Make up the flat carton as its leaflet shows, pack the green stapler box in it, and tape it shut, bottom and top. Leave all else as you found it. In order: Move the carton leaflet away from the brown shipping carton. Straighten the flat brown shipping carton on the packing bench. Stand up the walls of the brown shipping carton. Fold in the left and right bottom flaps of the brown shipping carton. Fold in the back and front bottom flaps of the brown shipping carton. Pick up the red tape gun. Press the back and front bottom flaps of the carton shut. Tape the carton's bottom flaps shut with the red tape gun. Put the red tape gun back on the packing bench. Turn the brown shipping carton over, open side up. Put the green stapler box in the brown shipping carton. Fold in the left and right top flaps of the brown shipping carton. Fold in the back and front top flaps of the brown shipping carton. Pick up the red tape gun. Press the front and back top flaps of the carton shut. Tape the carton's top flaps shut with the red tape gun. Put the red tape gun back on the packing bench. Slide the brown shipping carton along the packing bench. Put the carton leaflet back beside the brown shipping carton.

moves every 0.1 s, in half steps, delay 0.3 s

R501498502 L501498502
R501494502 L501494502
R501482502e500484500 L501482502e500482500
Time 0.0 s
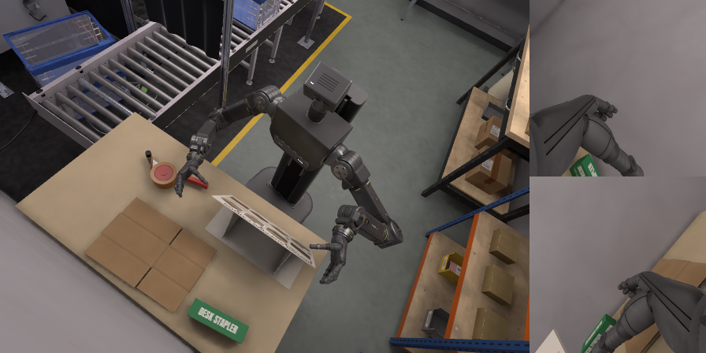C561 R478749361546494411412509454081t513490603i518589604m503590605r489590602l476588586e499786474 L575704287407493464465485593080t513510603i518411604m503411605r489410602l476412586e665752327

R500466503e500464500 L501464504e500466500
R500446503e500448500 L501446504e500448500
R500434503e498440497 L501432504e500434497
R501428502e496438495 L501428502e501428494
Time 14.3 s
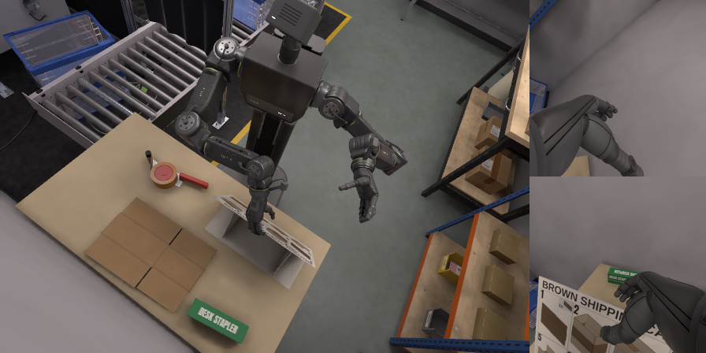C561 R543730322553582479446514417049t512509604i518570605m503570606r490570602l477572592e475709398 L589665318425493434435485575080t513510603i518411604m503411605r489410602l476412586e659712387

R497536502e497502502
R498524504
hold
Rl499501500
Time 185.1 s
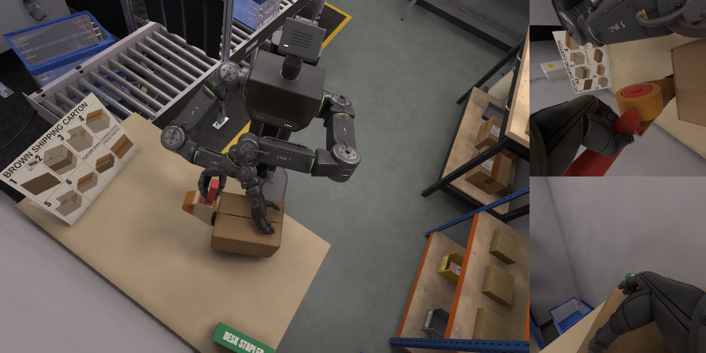C561 R554750334574560470476481405081t519491603i518590604m503589605r490590602l481579589e460737404 L496714338485554417581458458014t521473604i516443606m504450605r490459599l477454591e593682359

Rr500500501
hold
Rl496496502 Lm500509496r500501500
L504498501497502495500
Rr499500500 L504498501494504491500
Rl496495502 L506498501493506487500t490462477i500531486
L506500501490508484500i500530487
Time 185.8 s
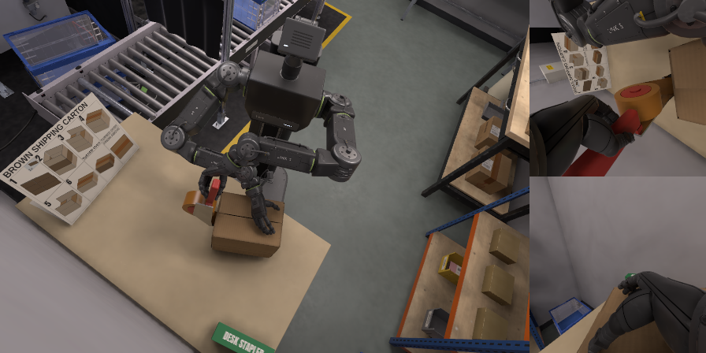C561 R554750334574560470477481405081t519491603i518590604m503589605r490590602l480579589e460737404 L496714338485554417580458458013t522473604i516443606m504450605r491460599l477454591e594682359

L506500501490508482500
L506500501490510482500i500531486m501509495r500498501
L506498501490508482500
Rl497495502 L508498498492506485500
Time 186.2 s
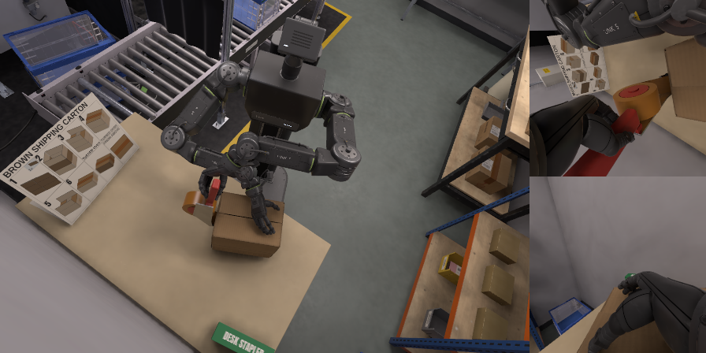C561 R554750334574560470476481405081t519491603i518590604m503589605r490590602l480579589e460737404 L496714338484551416576452457013t523472603i516442606m503451605r491460599l477454591e593681360

L508498498493504487500
L508496500
L508496500496502493500
Rr499501500l496496501
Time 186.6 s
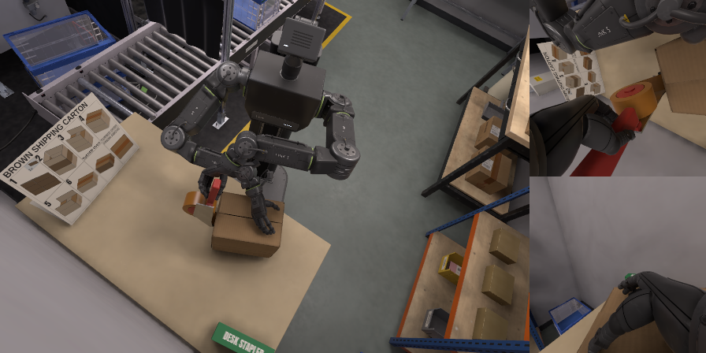C561 R554750334574560470476481405081t519491603i518590604m503589605r490590602l481579589e460737404 L496714338484548414571445456012t526471603i516441606m504451605r491458600l477454591e592680360

hold
Rl497497501
Rr499500499
hold
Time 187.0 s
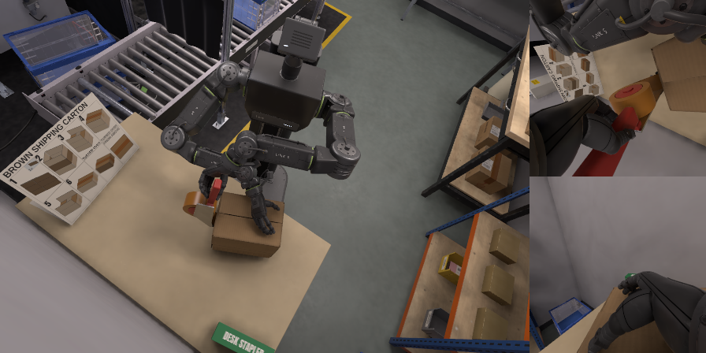C561 R554750334574560470476481405081t519491603i518590604m503589605r490590602l481578589e460737404 L496714338483547414570444456011t526470603i516441606m504451605r490458600l477454591e592680360

Rl496497502
hold
L506496501
Rr499499501l496497501 L508492500497500495500
L512486499497502497500
Rl496498501 L516480500
Rl496499501 L522476499498502500500
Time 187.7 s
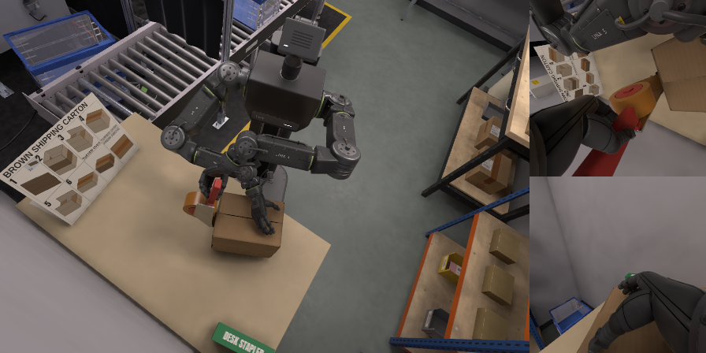C561 R554750334574560470476482405081t519491603i518590604m503589605r489591601l481578589e460737404 L497714338483547414570444456011t526470603i516441606m504451604r490458600l477454591e592679360

L525474500499500502500e523482503
Rr500499501l496499500 L528472497499498506500e529486501
Rl496499500 L531472499502498508500
Rr500498501l496500500 L534474496504498509500
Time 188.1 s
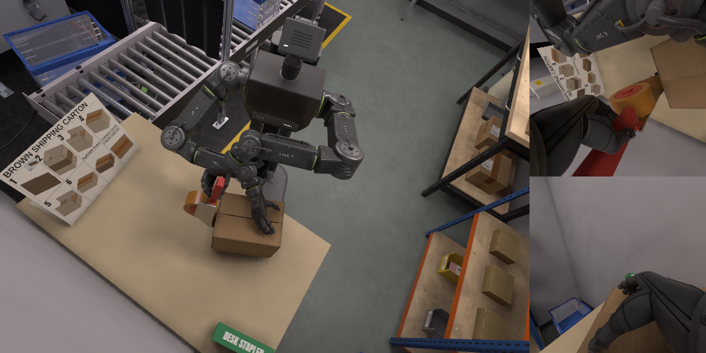C561 R554750334574560470476481405081t519492603i518590604m503589605r489591602l481579589e460737404 L499711338481546413571445455011t527470603i516441606m504451604r490458600l477454591e596679360

L534476498505498513500
Rl496499501 L538480497508496517500
Rr499498500 L540482497509494522500
L544486496513490528500
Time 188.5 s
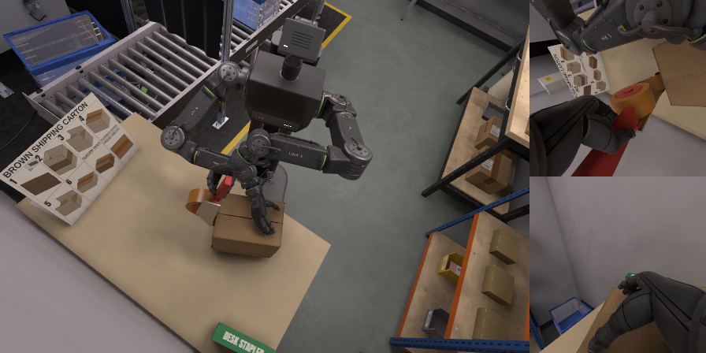C561 R554750334574560470476482405081t519492603i518590604m503589605r490591602l481579589e460738404 L503707338477546414575452455011t527470603i516441606m504451604r491458600l477454591e602678359

Rr499498500 L546488495516488531500
L548490495519486535500
Rl496498501 L550492494520486539500
Rl495498501 L550496496522486540500
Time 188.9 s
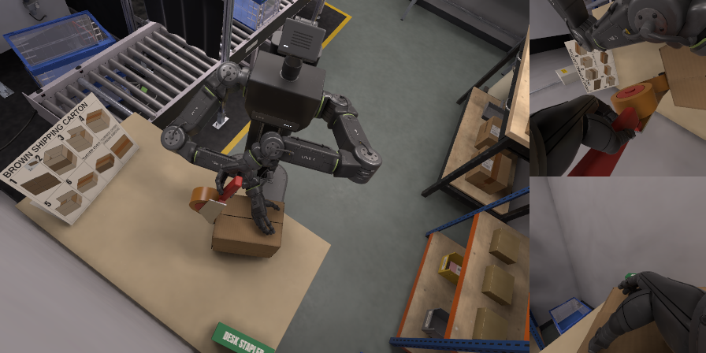C561 R554750334574560470476482405081t519492603i518590604m503589605r490590602l481579589e460738404 L509704337473547416583468455011t526470603i517441606m504451604r491458600l477454591e612682358

L550500496522486540500
L551504498520486539500t487465478i498534484r500501500
L550504496519486537500
Rl496498501 L549504499516488531500
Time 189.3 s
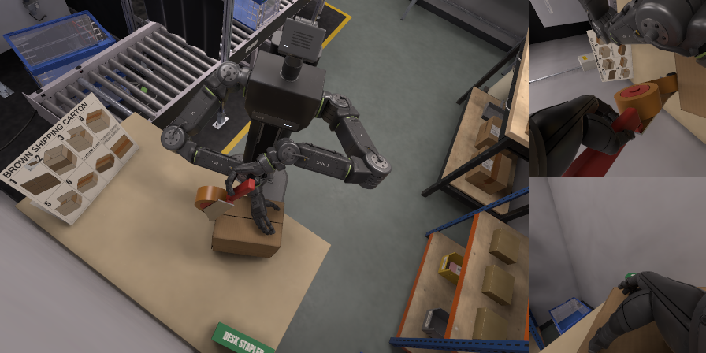C561 R554750334574560470476481405081t519492603i518590604m503589605r489590602l480579589e460738404 L516704336468550419591493459013t524471603i518441606m504450605r490458600l477454591e624690358

L545504498514490523500t489463477i498532485m500511495r499500500
L537502499510494516500
Rl496497501 L527500500506496509500e527510510
L516500500e516500506
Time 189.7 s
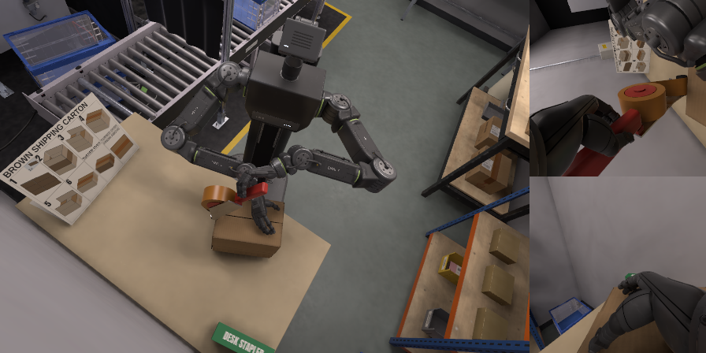C561 R554750334574561470477481405081t519492603i518590604m503589605r489590602l480579589e460737404 L523704336464550422593515466014t521473604i518443606m504450605r490457600l477454591e633698360

Le505494503
Rl496496502
Rr500499501
Lr501503499
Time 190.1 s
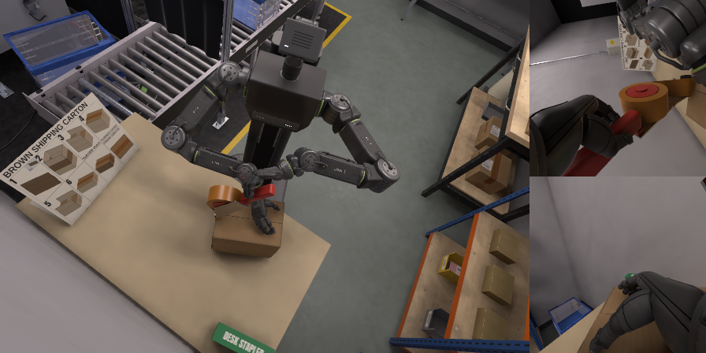C561 R554750334574561470476481405081t518492603i518590604m503589605r489590602l480579588e460738404 L527704336462551422593520468014t519473604i517443606m503449605r489456601l477454591e637700361

Rl496495502
hold
hold
hold
R500508500
hold
Rl496495502
hold
hold
hold
Rr500499500
Lm501510496r501504498
Rl497494502
hold
Rr499500500
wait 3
